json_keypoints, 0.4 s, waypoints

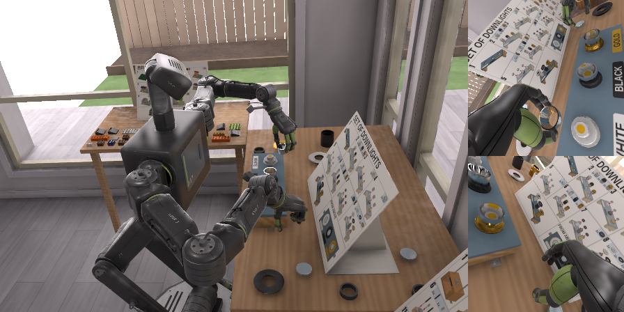R 410 -45 916, -1 0 -100, 66 75 -1, 54, tips 15 12 124, 24 81 125, 6 82 126, -10 40 65, -21 39 59. L 324 361 951, 1 1 -100, -81 59 0, 39, tips 15 -19 124, 24 -74 125, 6 -72 125, -10 -41 57, -22 -41 51. Base. Camera 567 -977 1752, -27 81 -52, 96 27 -8
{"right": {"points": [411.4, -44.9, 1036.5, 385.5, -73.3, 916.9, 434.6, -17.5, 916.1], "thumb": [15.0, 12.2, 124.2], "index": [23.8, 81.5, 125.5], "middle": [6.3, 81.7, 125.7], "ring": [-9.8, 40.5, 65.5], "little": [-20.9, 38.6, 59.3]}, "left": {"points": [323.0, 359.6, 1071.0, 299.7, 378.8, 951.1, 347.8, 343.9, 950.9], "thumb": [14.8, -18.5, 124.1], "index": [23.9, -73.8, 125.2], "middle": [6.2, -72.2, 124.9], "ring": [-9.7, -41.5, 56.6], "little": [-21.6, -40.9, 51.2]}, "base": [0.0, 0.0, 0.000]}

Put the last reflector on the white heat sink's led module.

{"right": {"points": [462.7, -129.1, 999.8, 432.8, -154.0, 880.3, 489.8, -105.7, 879.3], "thumb": [14.3, 12.9, 124.2], "index": [23.8, 81.3, 125.5], "middle": [6.2, 81.6, 125.7], "ring": [-9.9, 40.5, 65.7], "little": [-20.6, 38.7, 58.8]}, "left": {"points": [272.5, 348.8, 1070.8, 256.1, 364.9, 950.9, 288.7, 334.1, 950.7], "thumb": [15.9, -31.2, 122.1], "index": [22.8, -67.1, 124.2], "middle": [6.2, -67.3, 123.4], "ring": [-10.7, -42.5, 55.6], "little": [-21.1, -40.4, 51.6]}, "base": [0.1, 0.3, 0.000]}
